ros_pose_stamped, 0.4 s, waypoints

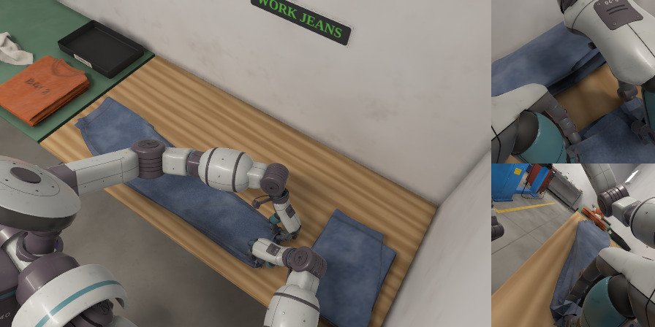R 614 -291 24, 6 22 -97, -18 96 21, 13, tips 21 43 152, 30 76 154, 6 78 154. L 731 -266 24, -14 19 -97, -18 96 21, 7, tips 22 -47 151, 29 -73 153, 6 -76 153. Base. Camera 155 -611 1348, 43 39 -81, 72 -70 4
right_pose: {position: {x: 0.6142, y: -0.2912, z: 0.0244}, orientation: {x: -0.085, y: 0.990, z: 0.110, w: 0.040}}
right_gripper: {position: 0.0130}
right_thumb: {thumb_x: 0.0214, thumb_y: 0.0434, thumb_z: 0.1517}
right_index: {index_x: 0.0300, index_y: 0.0755, index_z: 0.1538}
right_middle: {middle_x: 0.0058, middle_y: 0.0781, middle_z: 0.1539}
left_pose: {position: {x: 0.7313, y: -0.2664, z: 0.0243}, orientation: {x: 0.099, y: -0.988, z: -0.100, w: 0.062}}
left_gripper: {position: 0.0067}
left_thumb: {thumb_x: 0.0222, thumb_y: -0.0473, thumb_z: 0.1509}
left_index: {index_x: 0.0295, index_y: -0.0726, index_z: 0.1532}
left_middle: {middle_x: 0.0063, middle_y: -0.0761, middle_z: 0.1529}
base: {forward: 0.0000, left: 0.0000, turn_left: 0.000}

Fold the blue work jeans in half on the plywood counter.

right_pose: {position: {x: 0.6135, y: -0.2863, z: 0.0230}, orientation: {x: -0.084, y: 0.988, z: 0.122, w: 0.039}}
right_gripper: {position: 0.0000}
right_thumb: {thumb_x: 0.0242, thumb_y: 0.0679, thumb_z: 0.1427}
right_index: {index_x: 0.0290, index_y: 0.0592, index_z: 0.1478}
right_middle: {middle_x: 0.0058, middle_y: 0.0686, middle_z: 0.1504}
left_pose: {position: {x: 0.7306, y: -0.2619, z: 0.0227}, orientation: {x: 0.104, y: -0.986, z: -0.116, w: 0.064}}
left_gripper: {position: 0.0000}
left_thumb: {thumb_x: 0.0247, thumb_y: -0.0723, thumb_z: 0.1409}
left_index: {index_x: 0.0295, index_y: -0.0549, index_z: 0.1464}
left_middle: {middle_x: 0.0063, middle_y: -0.0661, middle_z: 0.1498}
base: {forward: -0.0001, left: 0.0001, turn_left: 0.000}
